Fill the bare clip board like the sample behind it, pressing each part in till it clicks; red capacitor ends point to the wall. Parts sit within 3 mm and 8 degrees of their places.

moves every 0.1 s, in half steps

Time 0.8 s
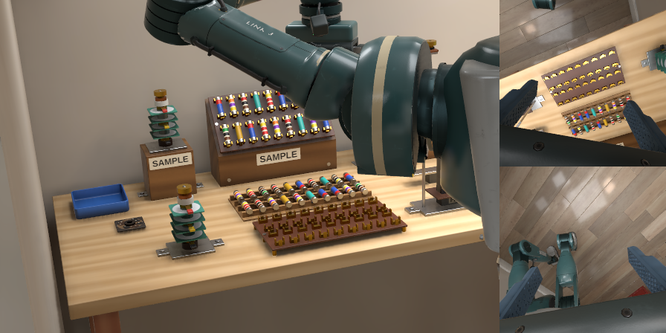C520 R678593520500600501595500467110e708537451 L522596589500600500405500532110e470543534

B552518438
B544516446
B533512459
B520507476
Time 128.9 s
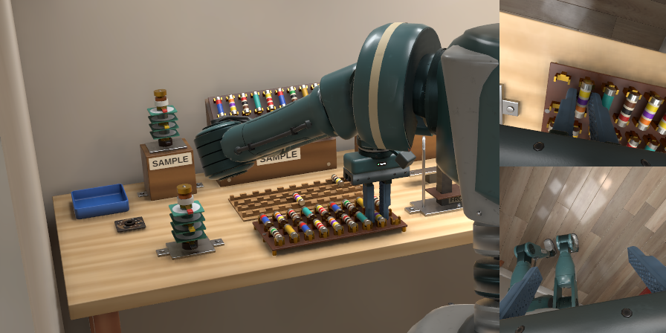C520 R686593525500600501587500451110e703538451 L544658605499600500404500471017e479607569

L500464500
L499464512
L497474528
L494484556
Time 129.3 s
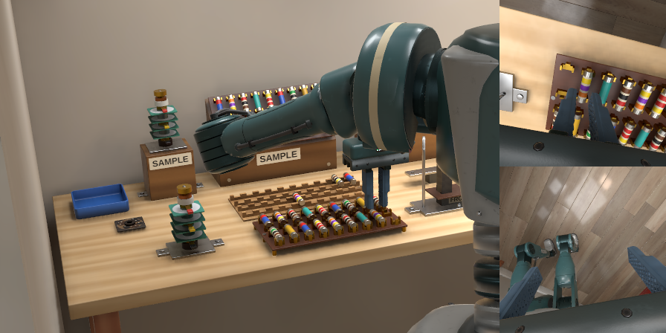C520 R686593525500600501587500451110e703538451 L544652607500600500404500471017e480605571

L493490582
L491494602
L490498612500502498500
L487500617
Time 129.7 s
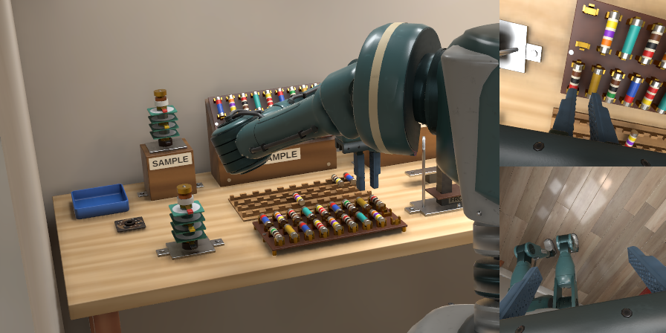C520 R686593525500600501587500451110e703538451 L542650627500600500404500472017e487609579

L487500617
L490498614
L490498610
L490502591
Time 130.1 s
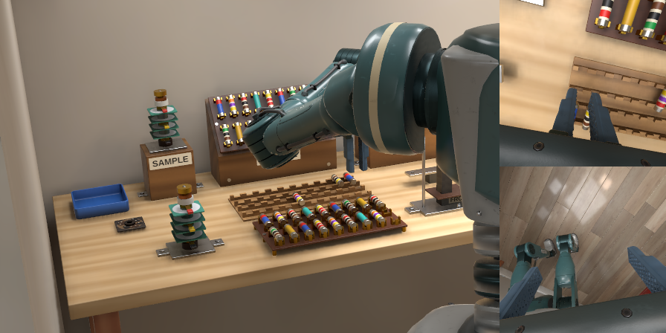C520 R686593525500600501587500451110e703538451 L539651651500600499404500472017e501610590

L492510572
L495520546
L497526524
L499520510
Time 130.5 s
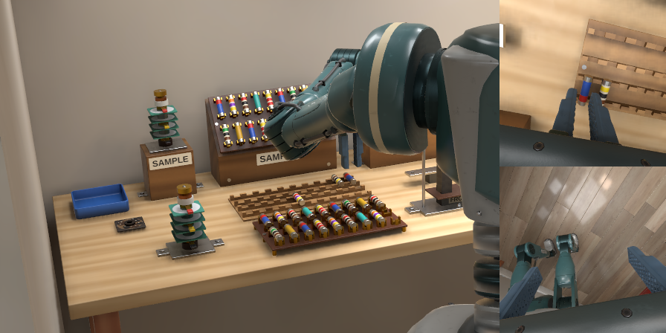C520 R686593525500600501587500451110e703538451 L538654662500600499404500472017e508609595

hold
hold
hold
L496504500
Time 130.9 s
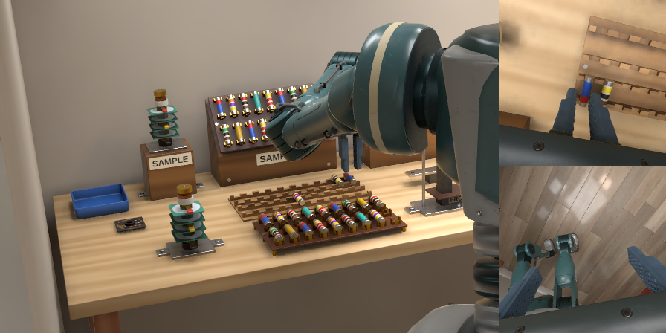C520 R686593525500600501587500451110e703538451 L538655662500600500404500472017e509609595

L494508499
L494508499
L494506499
L496510500
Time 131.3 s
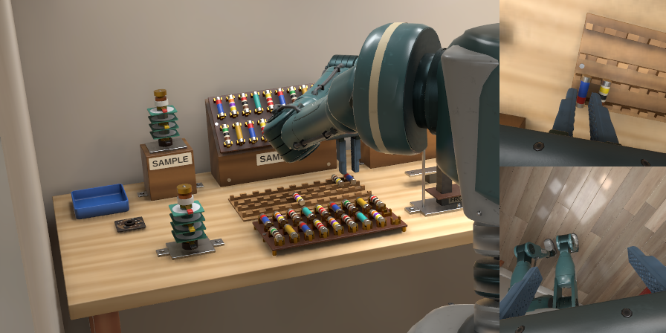C520 R686593525500600501587500451110e703538451 L537657662500600500404500472017e508610594

L500516500
L502522500
L500526500
L500520500
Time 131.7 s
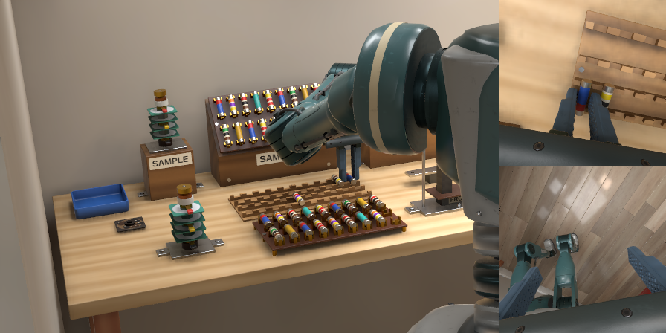C520 R686593525500600501587500451110e703538451 L537662662500600500404500472017e509611594

L500510502
L500504500
hold
L500500500
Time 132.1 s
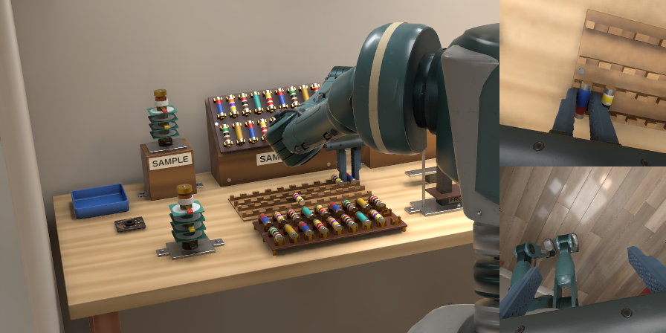C520 R686593525500600501587500451110e703538451 L537662662500600500404500472017e509612593

L500498500500500500483
hold
L500500500
hold
L500498500
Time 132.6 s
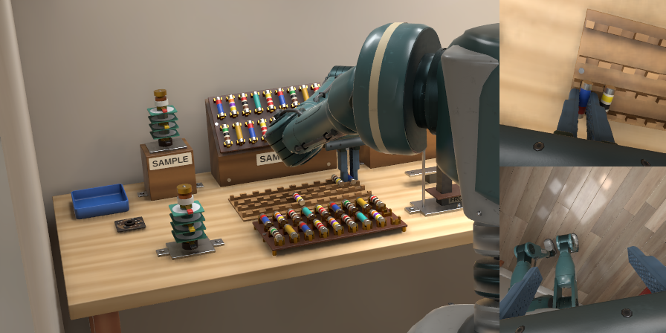C520 R686593525500600501587500451110e703538451 L537662662500600500404500472011e509612593

L500480500
L500462498
L504456486
L507462469
